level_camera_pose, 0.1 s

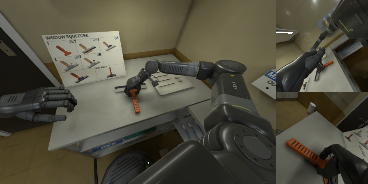R -3 474 368, 0 100 0, -97 0 -23, 27, tips 15 26 124, 24 66 125, 6 69 125, -10 41 66, -22 39 60. L -225 303 139, 44 88 16, -82 47 -32, 0, tips 64 -95 80, 23 -80 105, 5 -84 111, -13 -78 106, -32 -69 91. Base. Head -29 44. Camera 1289, 5 77 63, 100 -6 0
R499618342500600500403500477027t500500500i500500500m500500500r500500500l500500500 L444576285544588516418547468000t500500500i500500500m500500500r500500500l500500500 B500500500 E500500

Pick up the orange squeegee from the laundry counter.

R499619342500600500403500477008t504536484i498484494m499483492r500500498l501500498 Lr500500501 E499499
